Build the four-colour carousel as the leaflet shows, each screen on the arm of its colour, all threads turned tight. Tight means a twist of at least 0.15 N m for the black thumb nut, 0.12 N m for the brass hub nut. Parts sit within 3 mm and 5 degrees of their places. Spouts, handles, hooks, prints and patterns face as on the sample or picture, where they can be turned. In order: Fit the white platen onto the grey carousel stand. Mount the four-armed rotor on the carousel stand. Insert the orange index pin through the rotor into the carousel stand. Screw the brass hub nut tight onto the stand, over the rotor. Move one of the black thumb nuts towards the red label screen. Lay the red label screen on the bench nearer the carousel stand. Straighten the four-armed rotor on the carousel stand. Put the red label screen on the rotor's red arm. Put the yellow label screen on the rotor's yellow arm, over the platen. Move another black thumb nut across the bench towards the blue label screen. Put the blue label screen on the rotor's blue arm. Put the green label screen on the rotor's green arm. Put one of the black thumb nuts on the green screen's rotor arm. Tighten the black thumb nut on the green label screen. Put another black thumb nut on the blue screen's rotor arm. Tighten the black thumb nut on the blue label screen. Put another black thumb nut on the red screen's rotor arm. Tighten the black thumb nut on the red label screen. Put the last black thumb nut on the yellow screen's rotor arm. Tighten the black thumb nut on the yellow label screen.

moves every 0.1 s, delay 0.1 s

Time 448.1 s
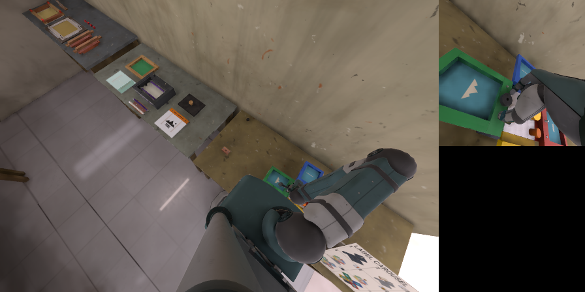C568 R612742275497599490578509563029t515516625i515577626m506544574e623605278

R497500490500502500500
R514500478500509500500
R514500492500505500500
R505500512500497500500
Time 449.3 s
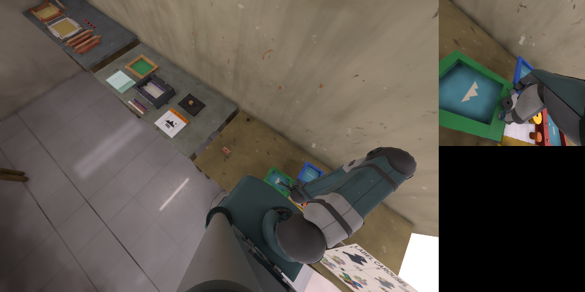C568 R613741275497599490577509563029t515516625i515577626m506544574e623604278

R495499490500502500500
R512500480500510500500
R514500492500505500500
R505500511500497500500
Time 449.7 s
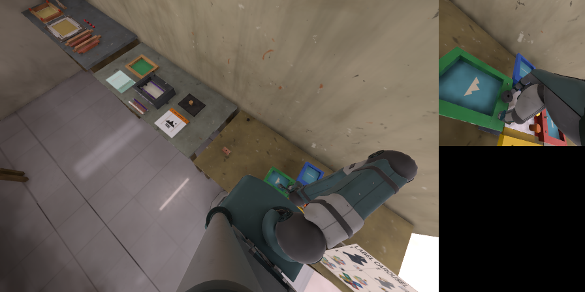C568 R612741271497599490580509559030t515516625i515578626m506544574e624606276

R490500517500493500500
R482500510500494500500
R496500491500502500500
R514500478500509500500
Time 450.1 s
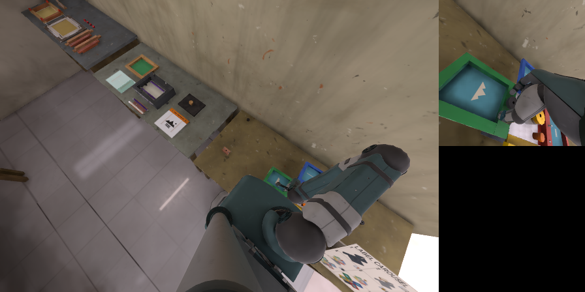C568 R609741275497599490576509565029t515516625i515577626m506544574e621605280

R514500491500505500500
R504500512500497500500
R489500518500493500500
R482500509500494500500
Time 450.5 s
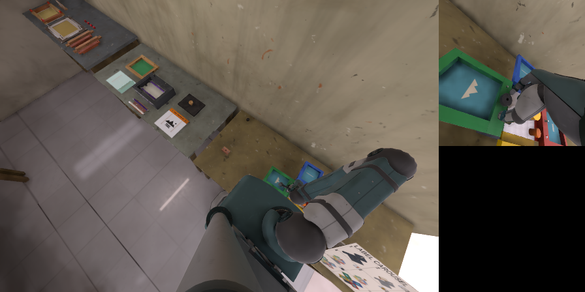C568 R612741275497599490578509563029t515516625i515577626m506544574e623605278

R496500490500502500500
R514500478500509500500
R515500492500505500500
R504500513500497500500
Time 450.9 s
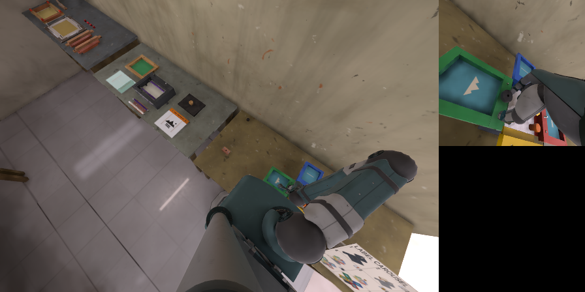C568 R612741272497599490580509559030t515516625i515578626m506544574e624606277

R489500518500493500500
R482500509500494500500
R496500490500502500500
R514500478500509500500
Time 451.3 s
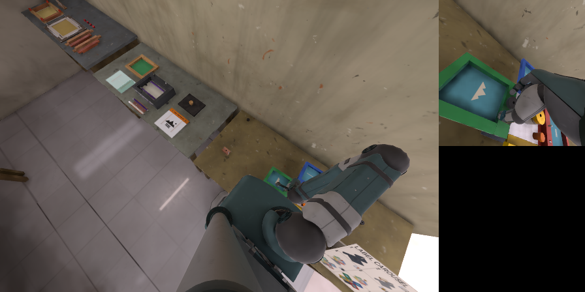C568 R609741275497599490575509565029t515516625i515577626m506544574e621605280

R514500492500505500500
R504500512500497500500
R489500517500493500500
R482500509500494500500
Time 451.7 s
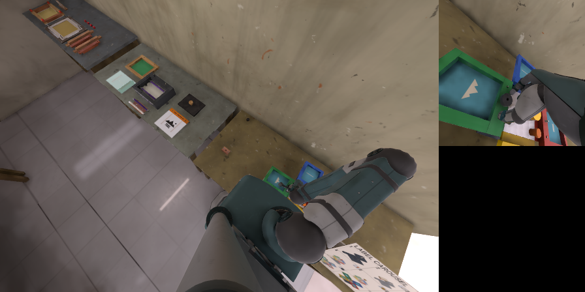C568 R612741275497599490577509563029t515516625i515577626m506544574e623605278

R497500490500502500500
R514500478500509500500
R514500492500505500500
R504499513500497500500
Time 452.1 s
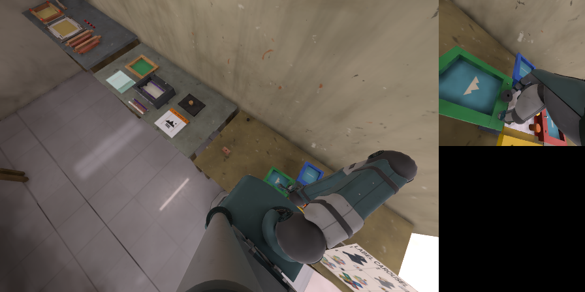C568 R612742272496599490580509559030t515516625i515578626m506544574e624606277

R489499518500493500500
R482500509500494500500
R497500490500502500500
R514500478500510500500
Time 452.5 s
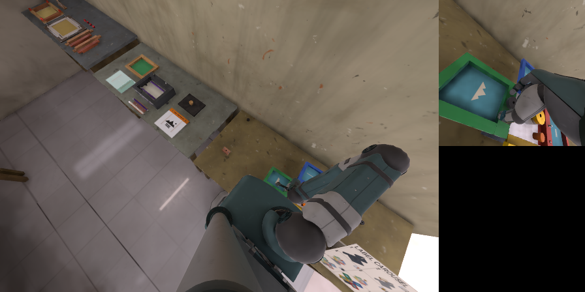C568 R609741275497599490575509565029t515516625i515577626m506544574e621605280

R514500492500505500500
R503500512500496500500
R489500517500493500500
R483500509500494500500
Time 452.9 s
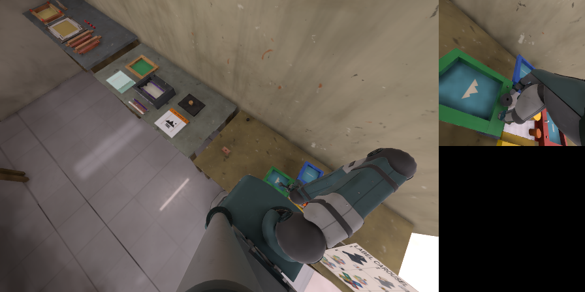C568 R612741275497599490577509563029t515516625i515577626m506544574e623605278

R497500490500502500500
R514500478500509500500
R514500492500505500500
R503500513500497500500
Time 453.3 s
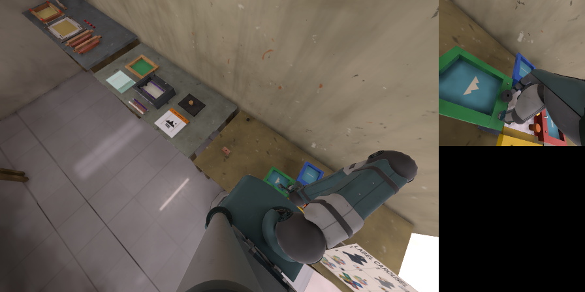C568 R612742273497599490580509560029t515516625i515578626m506544574e624605277

R489500518500493500500
R483500509500494500500
R497500490500502500500
R513500478500510500500
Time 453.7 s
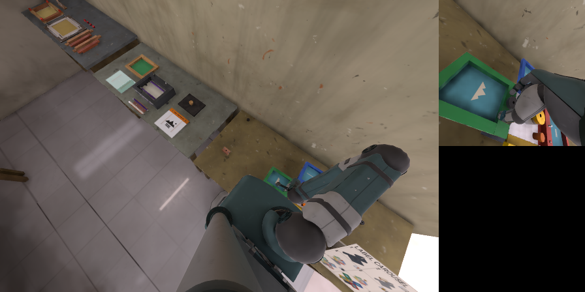C568 R609741275497599489575509565029t515516625i515577626m506544574e621605280

R514500492500505500500
R504500512500496500500
R489500517500493500500
R482500509500494500500
